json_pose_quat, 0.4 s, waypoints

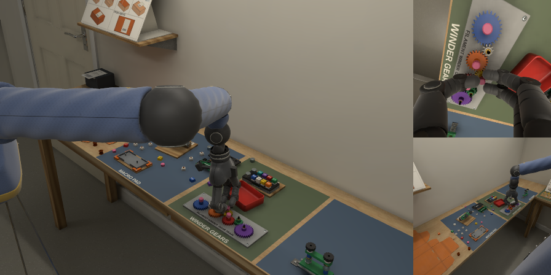R 743 -355 838, 9 -11 -99, 77 64 0, 4, tips 0 -15 158, 15 10 160, -15 13 160. Base. Camera 224 -1320 1699, 37 79 -49, 91 -42 1
{"arm": {"position": [0.743, -0.355, 0.838], "rotation": [0.063, 0.426, 0.902, -0.031], "gripper": 0.004, "thumb": [0.000, -0.015, 0.158], "index": [0.015, 0.010, 0.160], "middle": [-0.015, 0.013, 0.160]}, "base": [0.000, 0.000, 0.000]}

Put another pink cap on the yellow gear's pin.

{"arm": {"position": [0.743, -0.355, 0.836], "gripper": 0.010, "thumb": [0.000, -0.019, 0.158], "index": [0.015, 0.013, 0.160], "middle": [-0.015, 0.016, 0.160]}}
